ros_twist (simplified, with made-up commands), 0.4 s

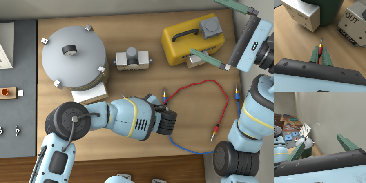R 588 -58 494, 33 94 -11, 89 -27 37, 110. L 455 108 49, 31 59 -75, 79 -60 -14, 14. Base. Camera 318 59 1090, 17 3 -98, 15 -99 0

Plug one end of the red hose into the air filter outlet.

right_twist: {linear: {x: 0.000, y: 0.000, z: 0.000}, angular: {x: 0.00, y: 0.00, z: 0.00}}
right_gripper: {position: 0.110}
left_twist: {linear: {x: 0.037, y: 0.019, z: 0.011}, angular: {x: 0.07, y: -0.02, z: -0.74}}
left_gripper: {position: 0.000}
cmd_vel: {linear: {x: 0.000, y: 0.000}, angular: {z: 0.000}}
